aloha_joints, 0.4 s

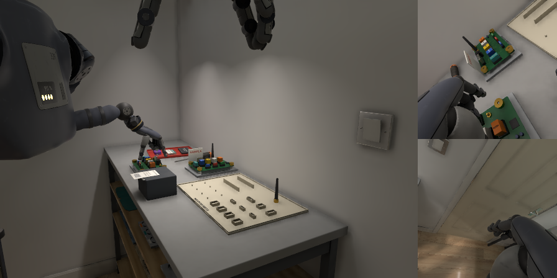R joints 118 73 -77 131 91 -95 58, 399 -270 454, 0 0 -100, 100 0 0, 96, tips 15 -12 123, 21 106 124, 4 106 125, -13 107 122, -28 104 102. L joints -46 28 58 110 60 -59 -12, 229 605 86, 1 1 -100, -93 -38 -2, 67, tips 15 10 124, 15 -100 126, 7 -44 74, -10 -40 66, -21 -39 60. Torso joints 820. Base. Camera 390 -574 414, 6 97 -21, 100 -6 0
[-0.808, 0.493, 1.014, 1.924, 1.040, -1.033, -0.217, 0.70, 0.015, 0.010, 0.124, 0.015, -0.100, 0.126, 0.007, -0.044, 0.074, -0.010, -0.040, 0.066, -0.021, -0.039, 0.060, 2.064, 1.281, -1.344, 2.294, 1.592, -1.660, 1.010, 1.00, 0.015, -0.012, 0.123, 0.021, 0.106, 0.124, 0.004, 0.106, 0.125, -0.013, 0.107, 0.122, -0.028, 0.104, 0.102, 0.820, 0.000, 0.000, 0.000]

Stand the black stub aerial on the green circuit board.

[-0.717, 0.564, 0.892, 2.029, 0.916, -1.103, -0.040, 0.40, 0.015, -0.011, 0.115, 0.015, -0.080, 0.111, 0.006, -0.044, 0.074, -0.010, -0.040, 0.066, -0.021, -0.039, 0.060, 2.064, 1.281, -1.344, 2.295, 1.592, -1.660, 1.011, 1.00, 0.015, -0.012, 0.123, 0.021, 0.106, 0.124, 0.004, 0.106, 0.125, -0.013, 0.107, 0.122, -0.028, 0.104, 0.102, 0.820, 0.000, 0.000, 0.000]
